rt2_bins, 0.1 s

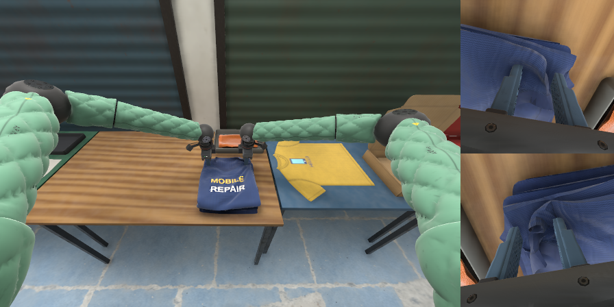R 816 -85 874, 16 0 -99, -99 -3 -16, 37. L 807 122 876, 16 0 -99, 99 3 16, 34. Base. Head 0 41. Camera 150 0 1516, 75 0 -67, 0 -100 0

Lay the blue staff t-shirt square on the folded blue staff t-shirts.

0 128 128 126 128 128 128 169 128 128 125 128 128 128 175 128 128 128 128 128
